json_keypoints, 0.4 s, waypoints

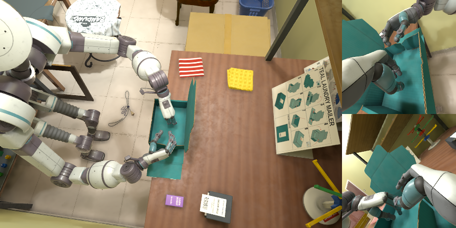R 743 -111 885, 14 99 -9, 98 -13 14, 27, tips 21 34 153, 30 81 155, 6 81 155. L 743 17 806, 9 5 -100, -49 87 0, 23, tips 21 -36 154, 30 -80 155, 6 -80 154. Base. Camera 849 -447 1881, -8 41 -91, 99 12 -3
{"right": {"points": [726.6, -228.9, 895.0, 720.1, -107.6, 881.3, 766.4, -113.5, 887.8], "thumb": [21.0, 33.9, 153.0], "index": [29.6, 81.4, 154.8], "middle": [5.9, 81.5, 154.8]}, "left": {"points": [732.2, 11.4, 925.8, 731.8, 36.1, 806.4, 753.3, -1.6, 806.4], "thumb": [21.0, -36.2, 153.6], "index": [29.5, -79.8, 154.7], "middle": [5.6, -80.2, 154.5]}, "base": [0.0, 0.0, 0.000]}

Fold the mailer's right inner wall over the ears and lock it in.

{"right": {"points": [719.9, -274.4, 892.1, 709.6, -152.6, 877.9, 763.5, -159.5, 885.4], "thumb": [21.0, 28.9, 153.0], "index": [29.6, 86.4, 154.8], "middle": [5.9, 86.5, 154.8]}, "left": {"points": [733.1, 10.3, 911.6, 732.6, 35.2, 792.2, 754.2, -2.9, 792.2], "thumb": [21.3, -36.1, 153.4], "index": [29.5, -80.0, 154.7], "middle": [5.6, -80.8, 154.6]}}
